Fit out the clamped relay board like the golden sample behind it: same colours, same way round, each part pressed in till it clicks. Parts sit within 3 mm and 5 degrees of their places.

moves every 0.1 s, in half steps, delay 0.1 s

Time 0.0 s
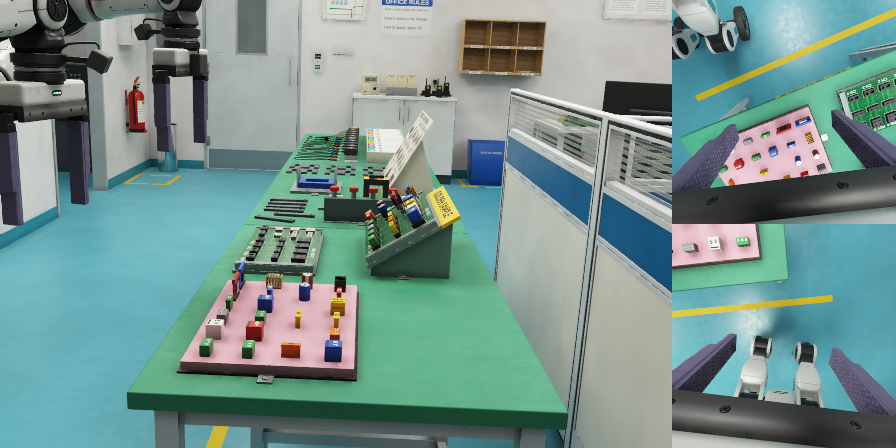C514 R404557490500600500472500404128e375503422 L430546585500600500528500596128e364486621

hold
R499500497
R497500492
R493500477
R486500458
R480500435
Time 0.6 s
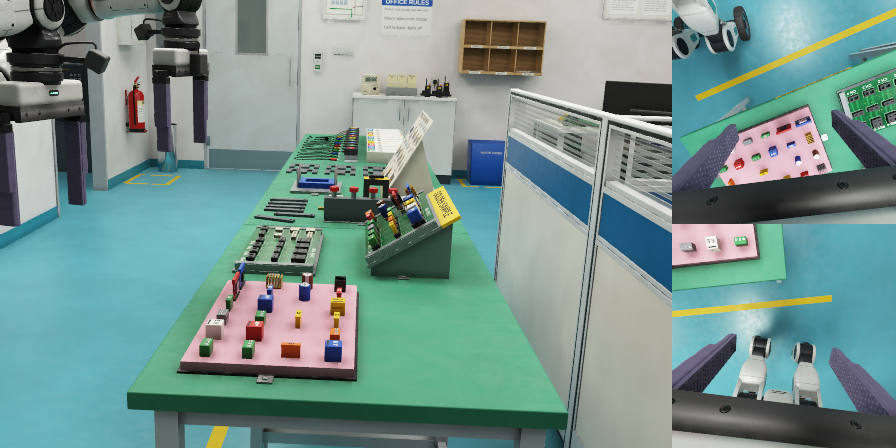C514 R403557487500600500472500404128e374503417 L430547585500600500528500596128e364486621

R473500417
R468500403
R467500401
R465500400e436512419
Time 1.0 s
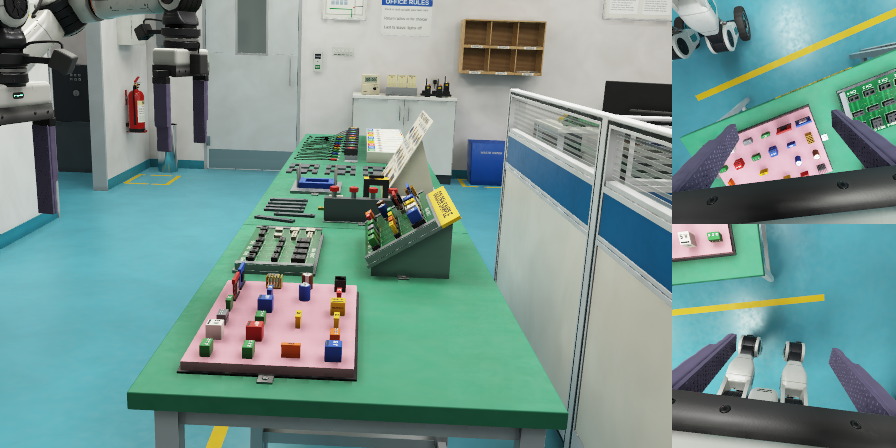C514 R397558468501600501472501404128e364506399 L430546585500600500528500596128e364486621

R465500400e431512426
R468500399e429518431
R468500399e423518437
R468500399e415504447
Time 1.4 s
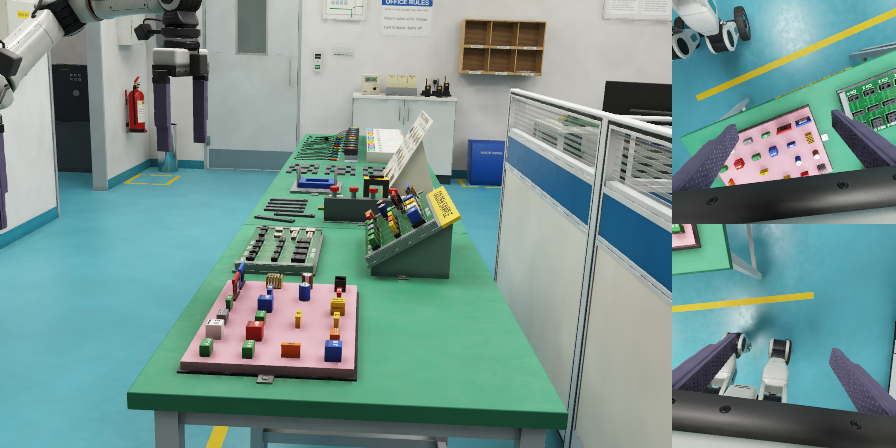C514 R390558449501600501472501404128e352509387 L430546585500600500528500596128e364486621

R467498401e410506451
R466498402e416518458
R466500402e421526465
R472502414e432524475
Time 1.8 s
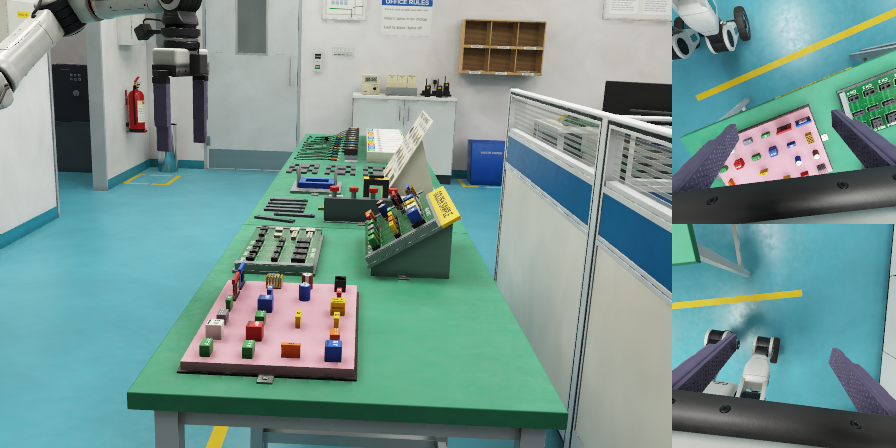C514 R382557425501600501472501404128e328514374 L430546585500600500528500596128e364486621

R478502430
R485500451
R492498474
R498500490
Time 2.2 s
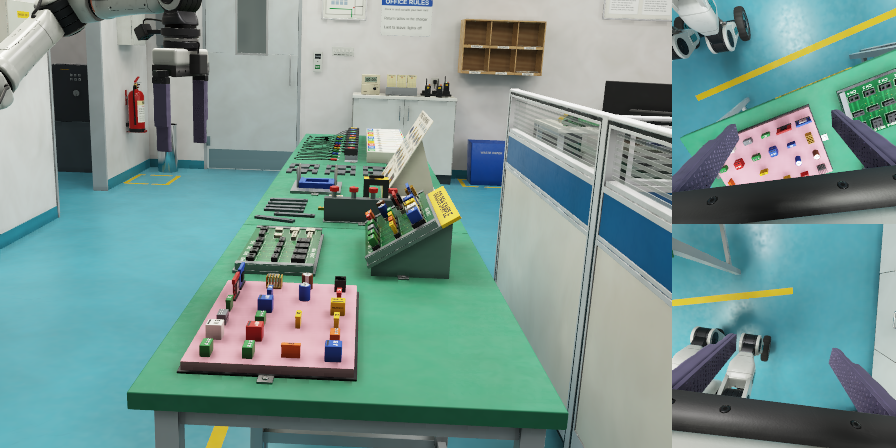C514 R378558411500600501472501404128e319517371 L430546585500600500528500596128e364486621

hold
hold
hold
B500500503
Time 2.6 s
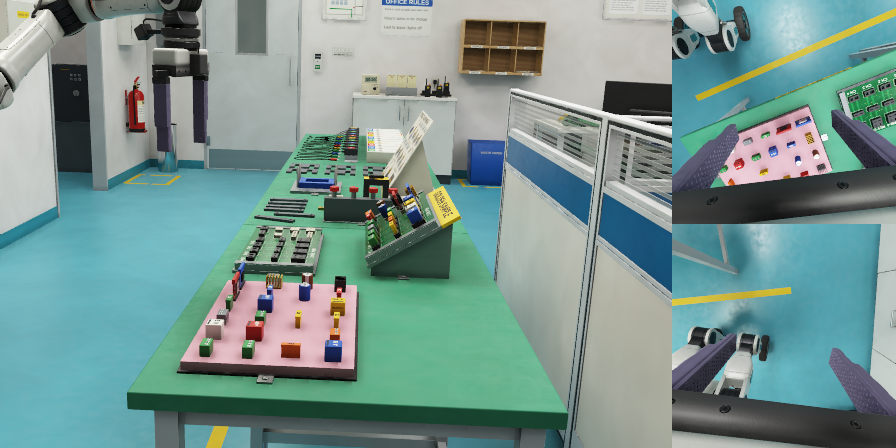C514 R378558411500600500472500404128e319517371 L430546585500600500528500596128e364486621

B500500511
B500500522
L499500502 B500500533
B500500543
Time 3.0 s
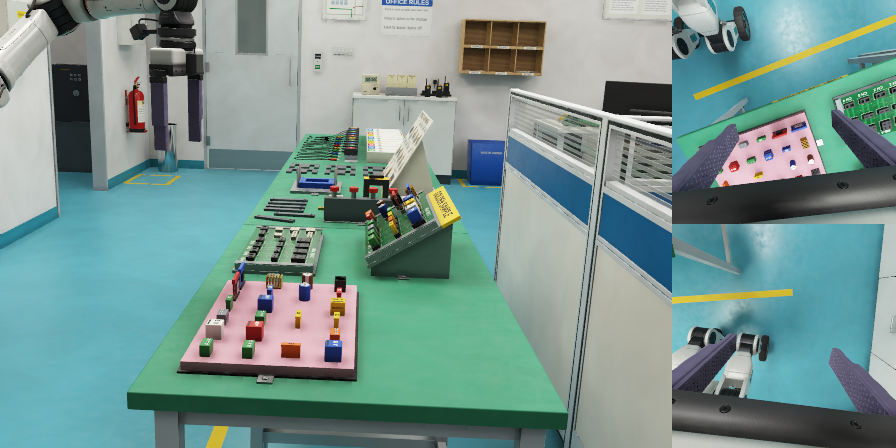C514 R383558415500600500478500402128e328517372 L425546592500600500522500598128e357486624

R502498501 L499500502 B500500552
B500500560
R501500503 L499500502 B500500566
B500500572
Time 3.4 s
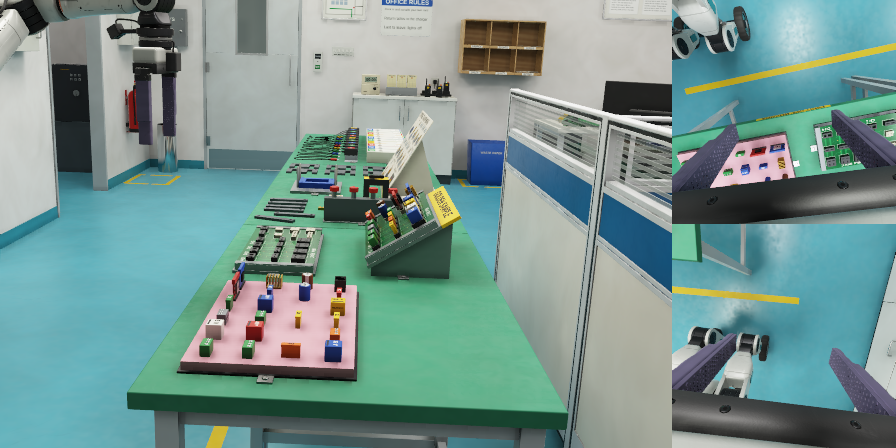C514 R397557427500600500493500400128e345517375 L411546608500600500507500600128e342486629

B500500576
B500500578
B500500578
L498500501 B500500578
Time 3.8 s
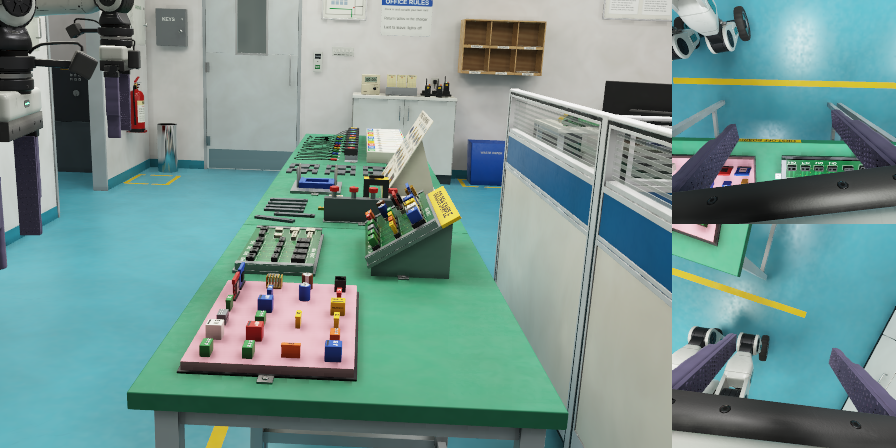C514 R413558448500600500516500401128e374517386 L385546628500600500484500599128e314486633

B500500576
L500500500 B500500571
B500500565
B500500559
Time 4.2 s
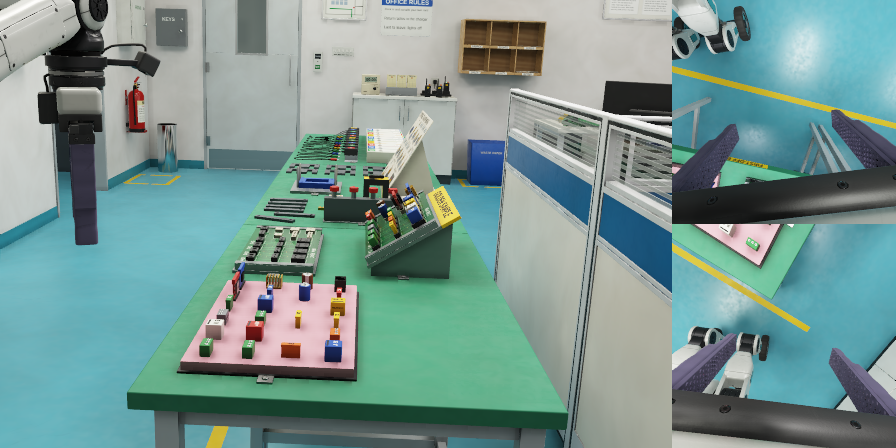C514 R424557473500600500538500407128e400517403 L356547642500600500462500593128e285486630

B500500551
L502500499 B500500542
B500500532
R501500497 B500500521
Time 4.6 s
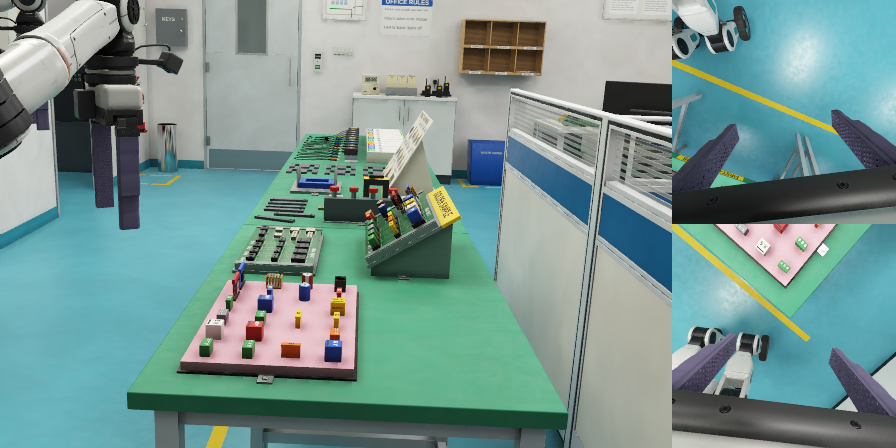C514 R428557489500600500551500414128e416517418 L337546647500600500449500586128e266486624

B500500510
L502500499 B505500502
R499500498 B517500499
B532500499
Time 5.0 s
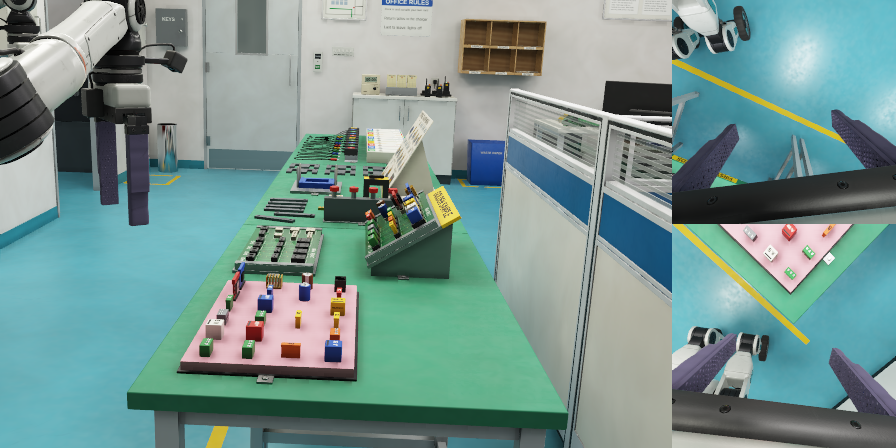C514 R429557492500600500553500415128e420517423 L334546648501600500447500585128e263486623

B545500499
B553500499
B558500499
B559500499
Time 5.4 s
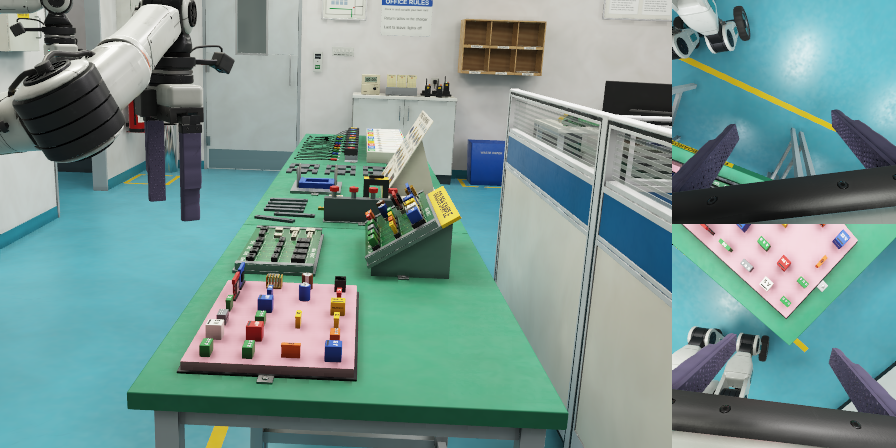C514 R446557503500600500553500415128e434517431 L352546658500600500447500585128e278486632

B555500499
B547500499
B535500499
B521500499
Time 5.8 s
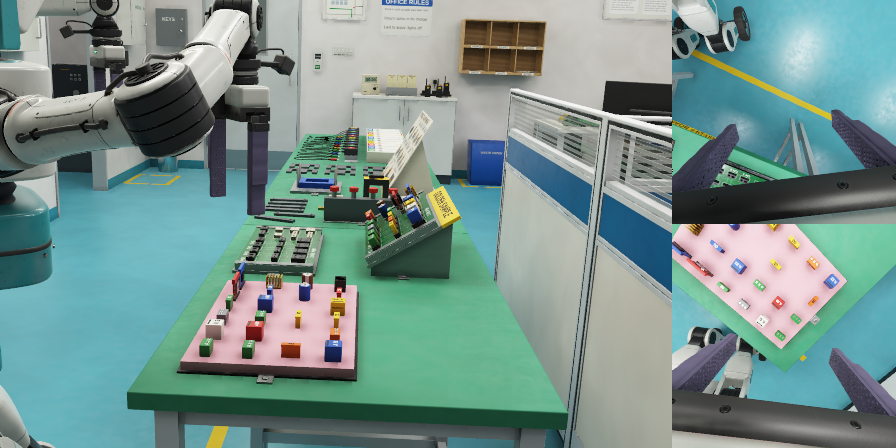C514 R466558515500600500552500415128e454517444 L372547671500600500448500585128e299486645

B507500498
B501500492
B500500482
B503500469
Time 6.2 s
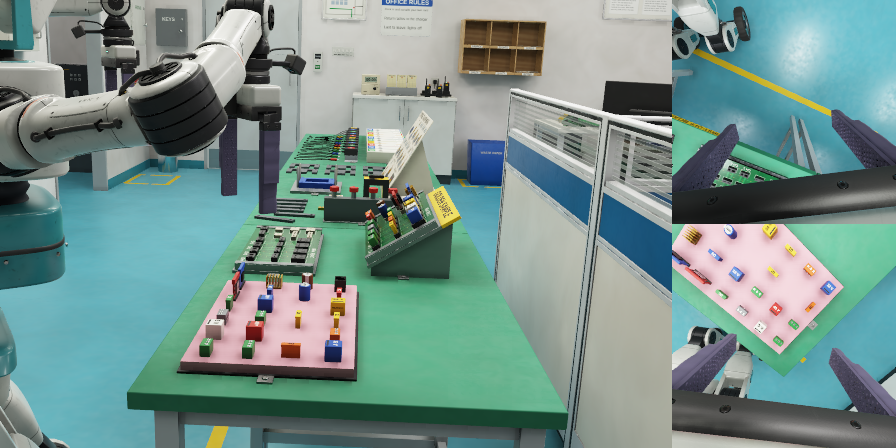C514 R468557514500600500551500414128e458517446 L377546672500600500449500586128e305486648

L504502501 B505500458
R501500497 L504500499 B506499448
B507499440
B507500433
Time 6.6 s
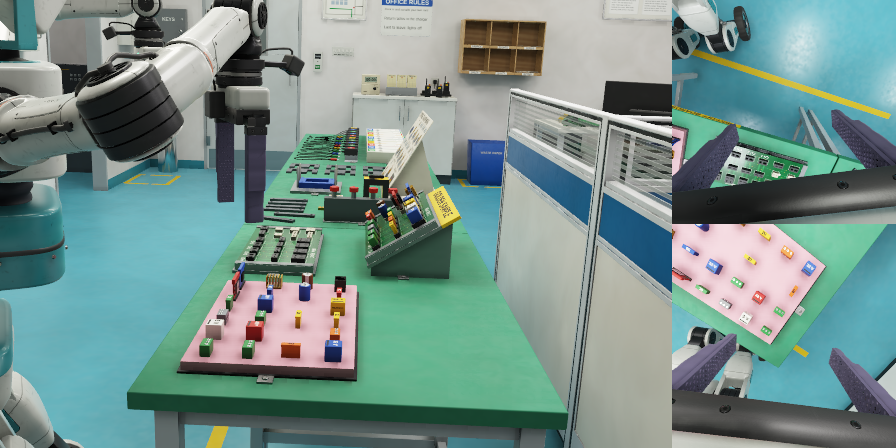C514 R466557497500600500537500407128e444517430 L401547667500600500463500593128e327485656

L502500499 B508500427
B508500424
B508499423
B508499424
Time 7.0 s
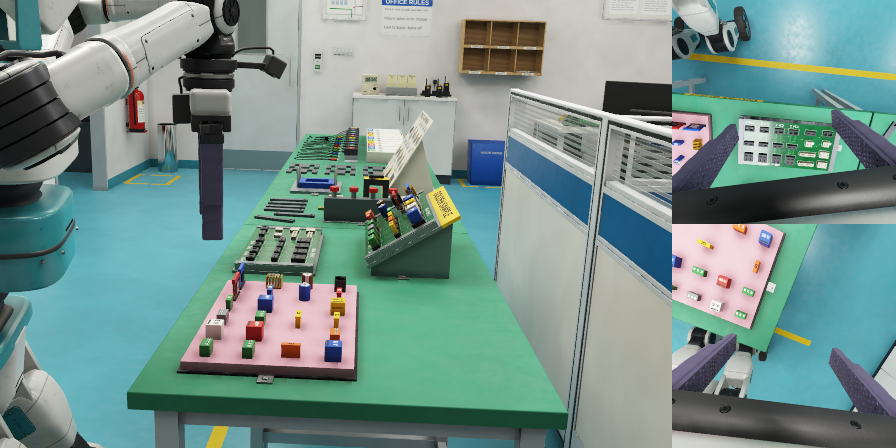C514 R459557477500600500517500402128e428517417 L430547656500600500482500598128e351485659

R499500498 B508499426
B508500430
B507500436
B506500444
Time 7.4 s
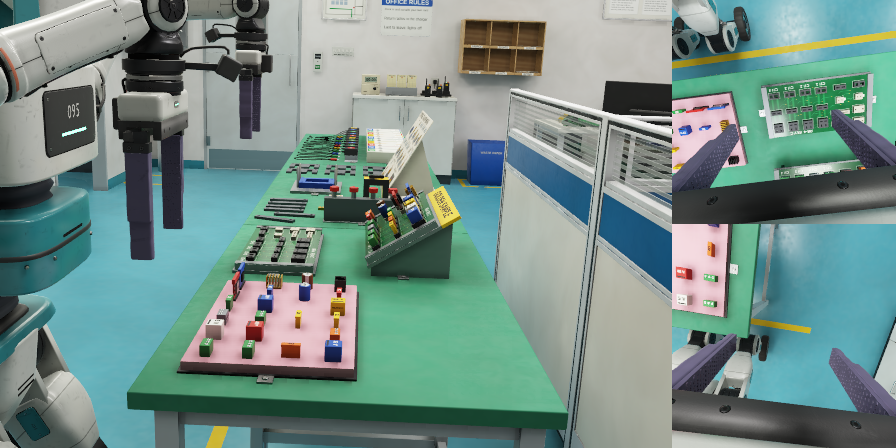C514 R446557454500600500493500400128e398517403 L461547635500600500507500600128e389485657

B504500453
R502500501 L499500502 B503500463
R501500503 B503500475
L499500502 B502500487
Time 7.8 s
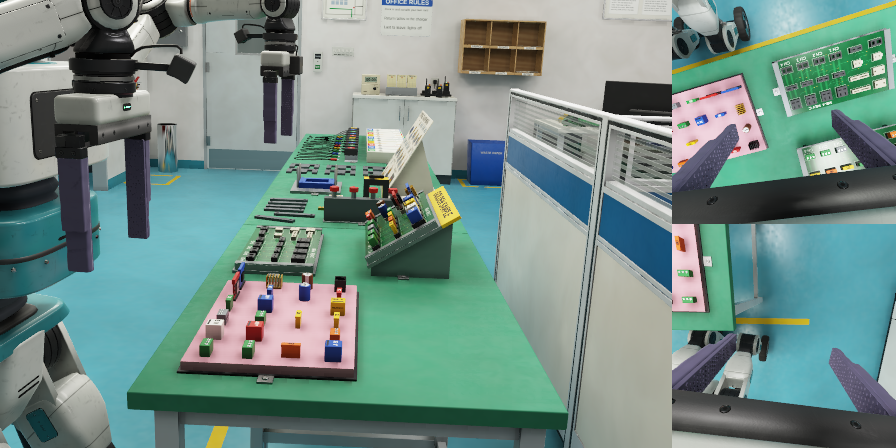C514 R438557444500600500482500402128e384517399 L473546623500600500518500598128e404485653

R502500501 L499500502
hold
L499500502
hold
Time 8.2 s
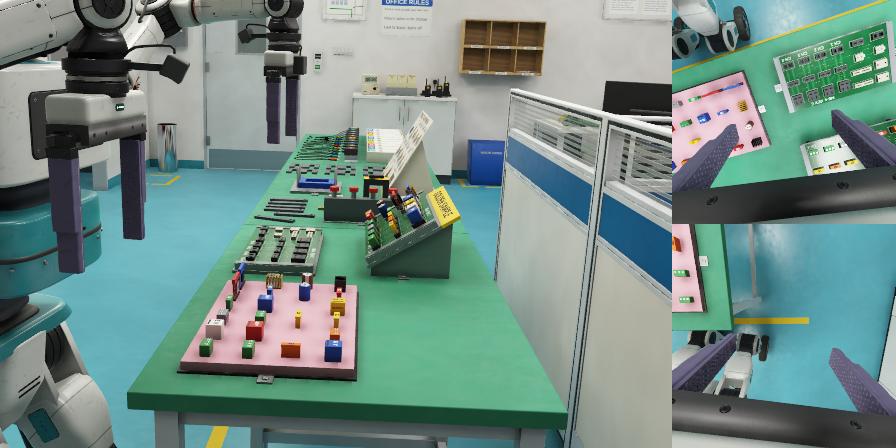C514 R437557444500600500481500402128e383517399 L474546623500600500519500598128e405486652

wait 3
L499502502
L495504509500496500500
L493510517497492501500
L489516523496488500500
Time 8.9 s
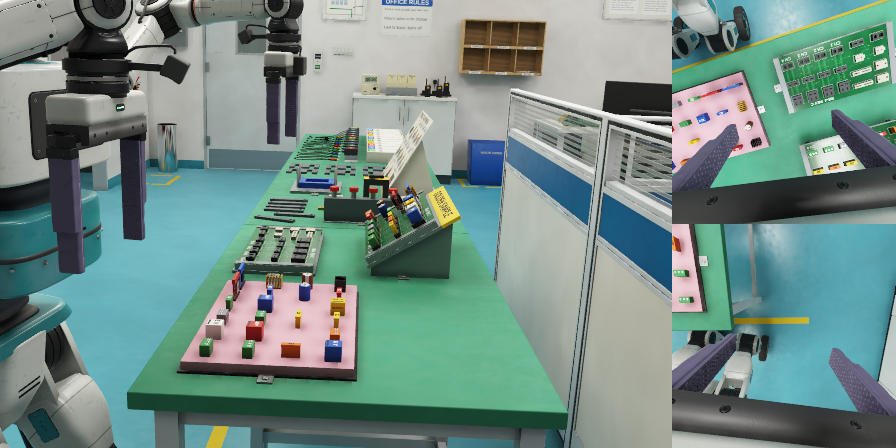C514 R437558444500600500481500402128e383517399 L473547624500600500517500599128e404487654

L485522530495484501500
L482530531494482503500
L481538528494480503500
L478546522493480505500e483560534
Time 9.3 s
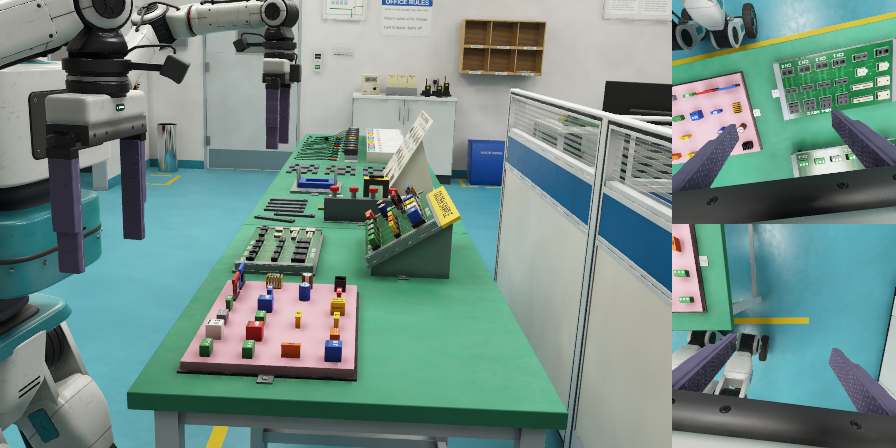C514 R437557444500600500481500402128e383517399 L470553630499600495505505600128e399495660

L478554515490480506500e487572534
L482562503490482506500e494578529
L485564489490486508500e506576522
L490566473492490509500e516578516
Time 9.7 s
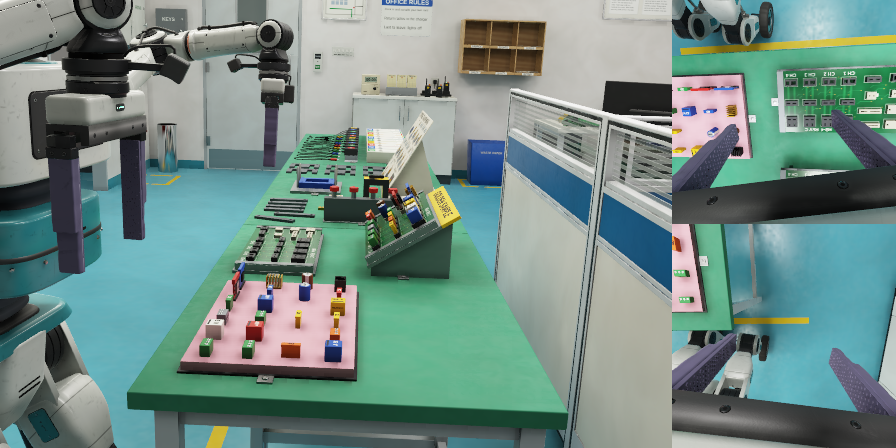C514 R437557444500600500481500402128e383517399 L465565632497599487490513599128e398512666

L495564460493492508500e526582511
L501558447494496506500e536578505
L507552437497502505500
L509544429500506504500e561566487
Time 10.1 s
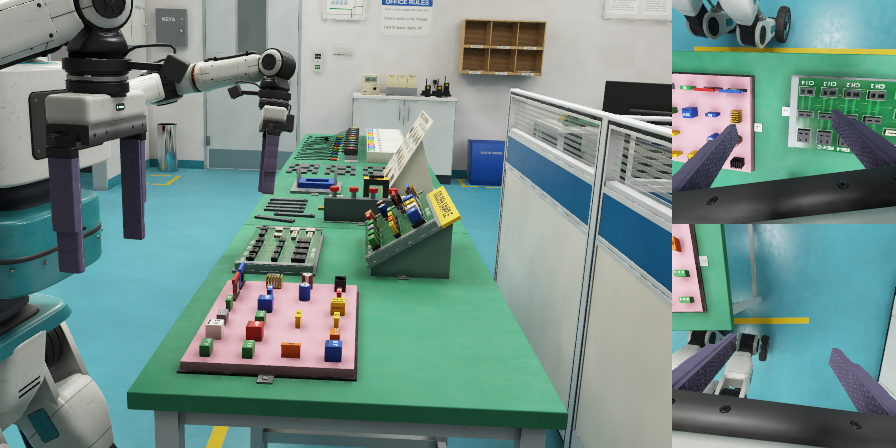C514 R437557444500600500481500402128e383517399 L465577624493598482485517597128e403525668

L512534424503508502500e564556482
L516524426505510499500e565536476
L516516428506510497500e567526469
L514508432507510495500e563518467
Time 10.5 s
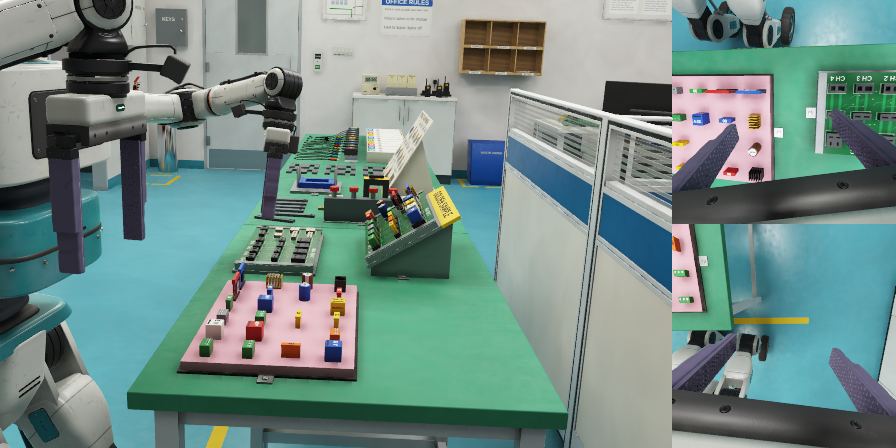C514 R437558444500600500481500402128e383517399 L468585606490598485491514599128e420538662

L513502438510512492500e559506467
L514498448511510490500e549498471
L512496456511508490500e546492469
L510496464510508492500e540490472
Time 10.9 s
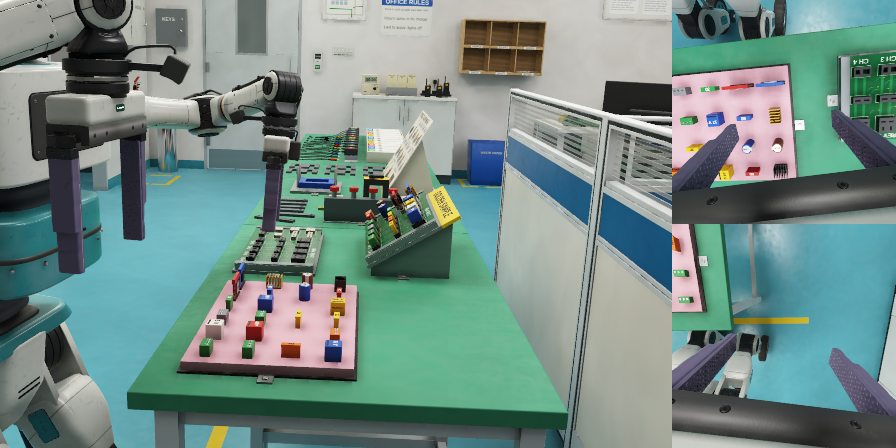C514 R437557444500600500481500402128e383517399 L471586594495600494499506600128e432538655

L509496473509506493500e527496481
L506496482506504494500e517496487
L503496490e509494493
L501498494501502498500
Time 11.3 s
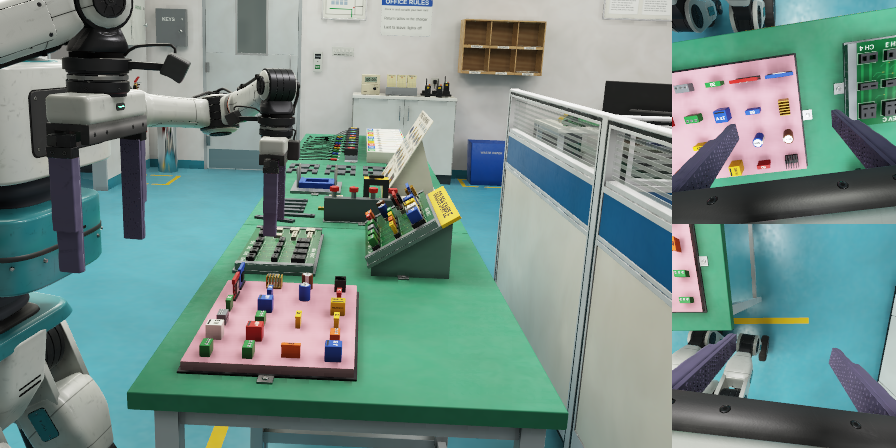C514 R437557444500600500481500402128e383516399 L472585588500600500504500600128e437537651

hold
hold
L499504502500500500460
L499512502500500500460
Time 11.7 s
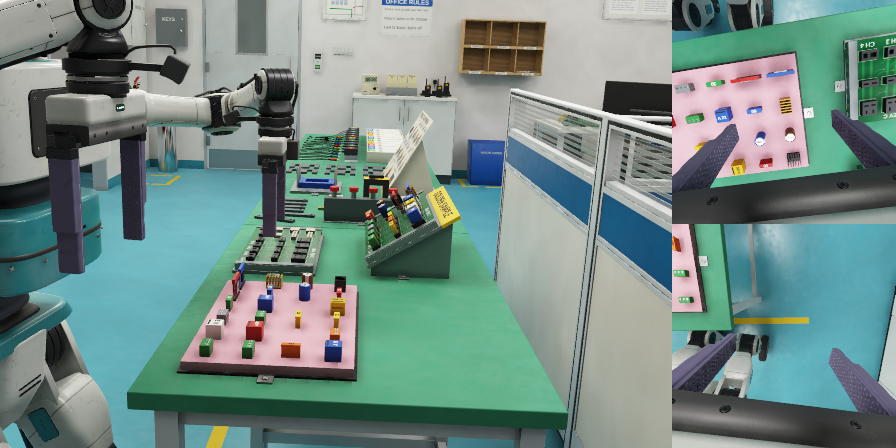C514 R437557444500600500481500402128e383516399 L473584588500600500504500600128e437537651

L501528503500500500460
L502544501499500502460
L501560503499500502460
L501570503500500500460
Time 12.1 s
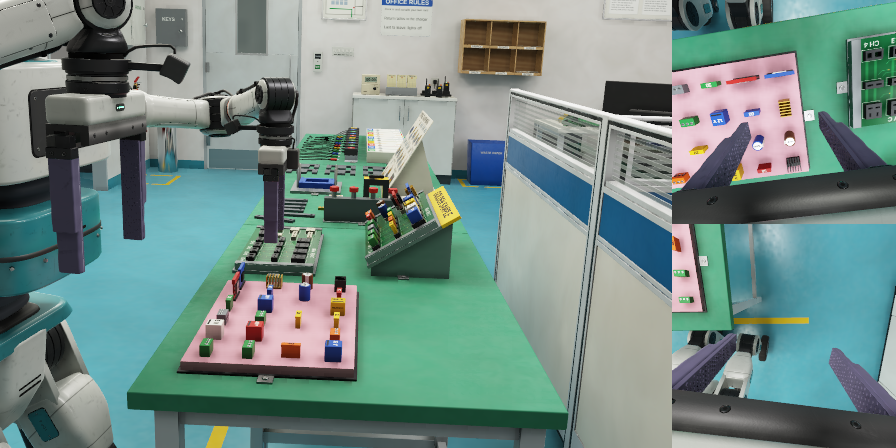C514 R437557444500600500481500402128e383516399 L473592588499600500504500600084e435540652

L499566502500500500463
L500552500498500499500
L502532501
L502518501501500498495
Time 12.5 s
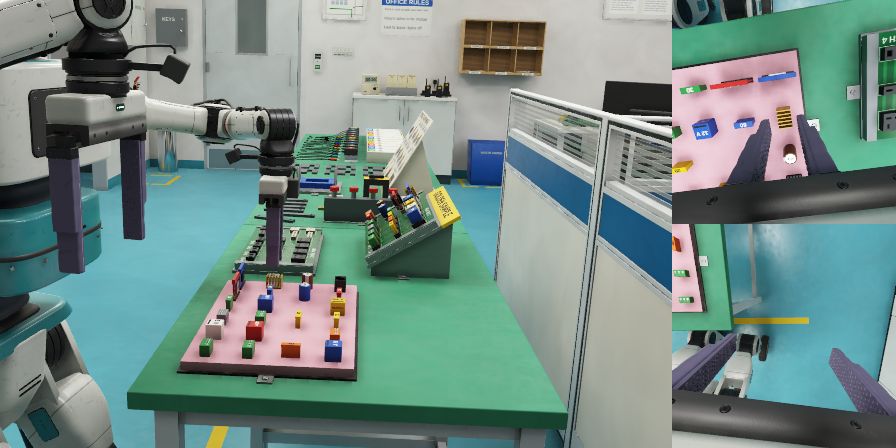C514 R437557444500600500481500402128e383516399 L472605589499600500504500600036e433543653

L502520501
L498526499500500500500
L500528500
L500524500
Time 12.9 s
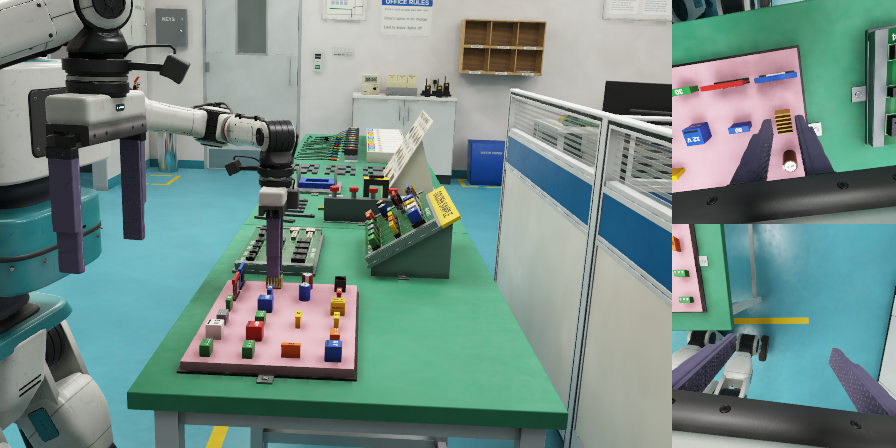C514 R437557444500600500481500402128e383516399 L473610589500600500504500600031e433545652

L500516500
hold
hold
L500498500500500500469
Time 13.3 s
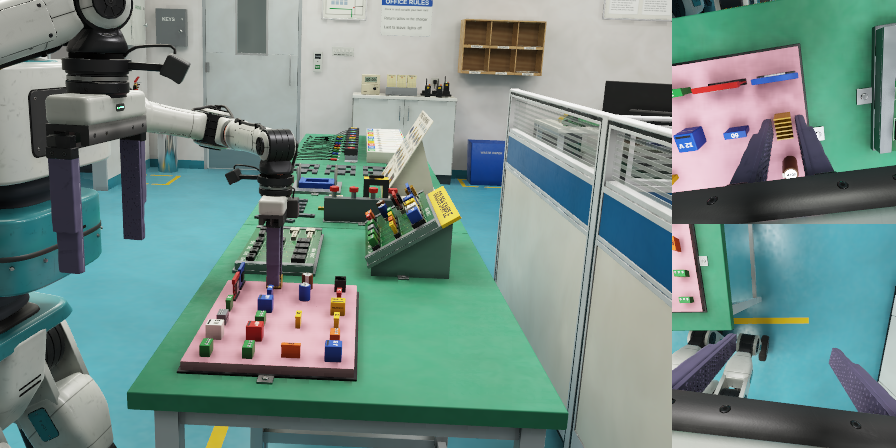C514 R437557444500600500481500402128e383516399 L473612589500600500504500600031e433545652

hold
hold
hold
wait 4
L500488500
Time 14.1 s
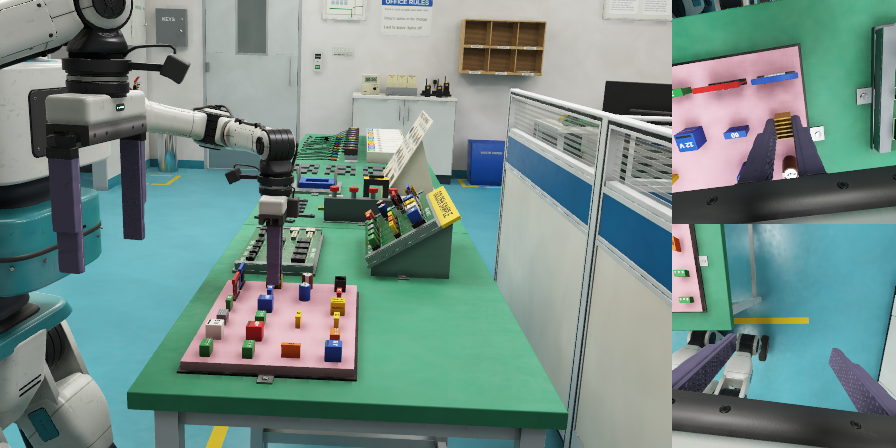C514 R437557444500600500481500402128e383516399 L473612589500600500504500600021e433545652

L500476500
L500460500
L500448504500502500500
L503442518500508500500
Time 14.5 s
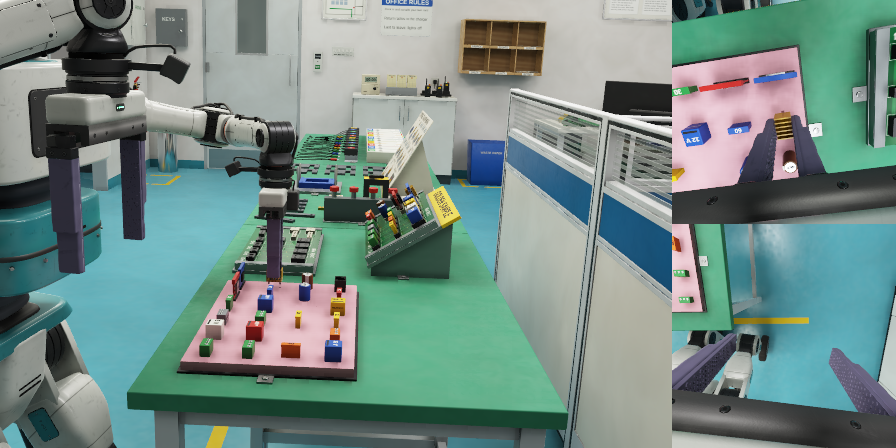C514 R437557444500600500481500402128e383516399 L473606589500600500504500600021e433543653

L504444537499516502500
L507456567499528502500
L512470595500538500500
L517484614500548500500
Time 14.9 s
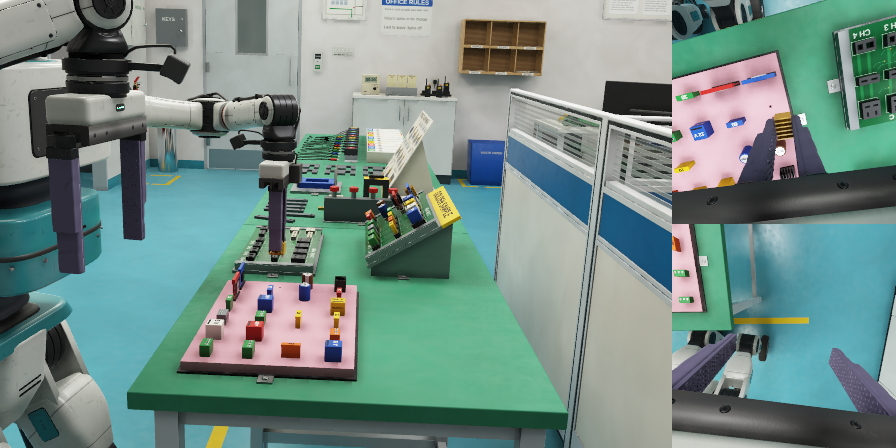C514 R437558444500600500481500402128e383516399 L474595600499600499520501598021e425537659

L518496627503554499500
L519500629503556499500
L518502631503556499500
L518500631501556498500
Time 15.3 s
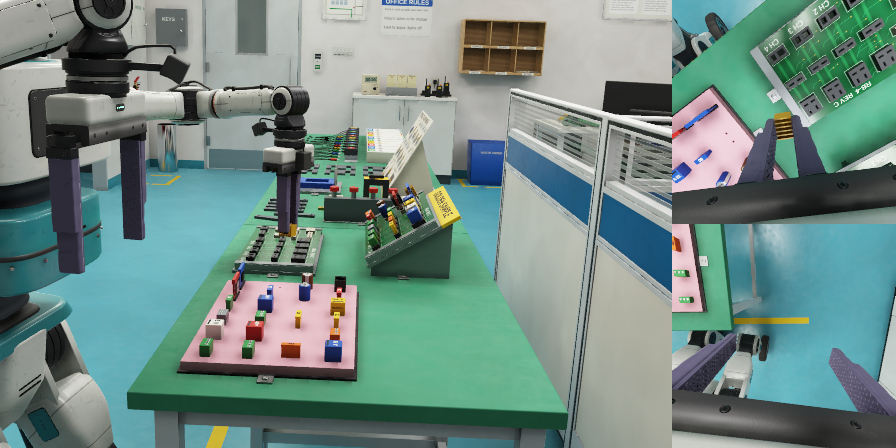C514 R437557444500600500481500402128e383516399 L478594623499600499552501585021e415533664

L516500630501556498500
L517500628501556498500
L519500629503558499500
L519500629503558499500
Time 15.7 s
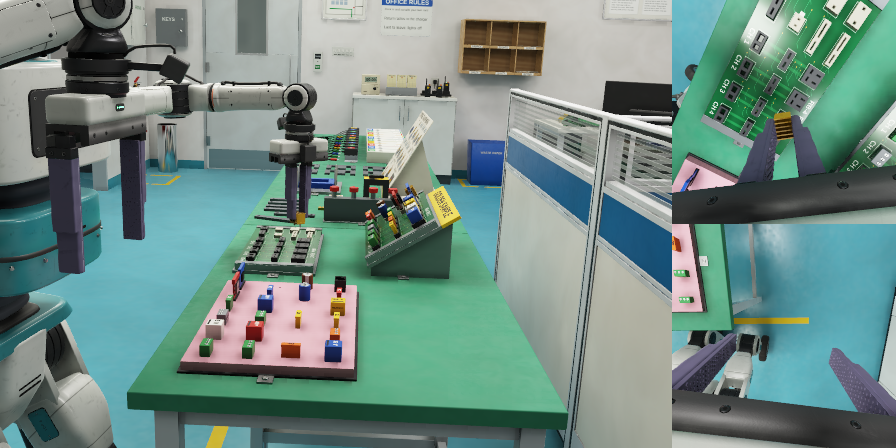C514 R437557444500600500481500402128e383516399 L481594652500600499582501557021e408530667

L519502629503556499500
L519504625503554499500
L518508615503550499500
L515518590503540499500
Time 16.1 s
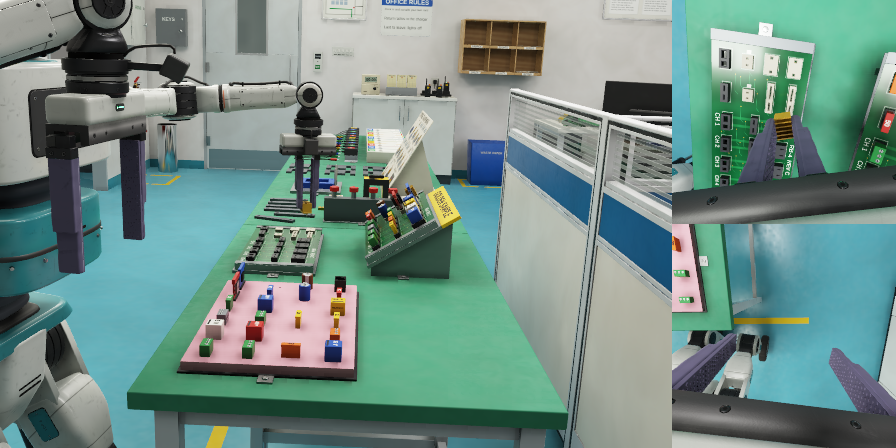C514 R437557444500600500481500402128e383516399 L485594680499600499598501519021e412532665

L512528563503530499500
L509534536503518499500
L506534513503508499500
L503528502
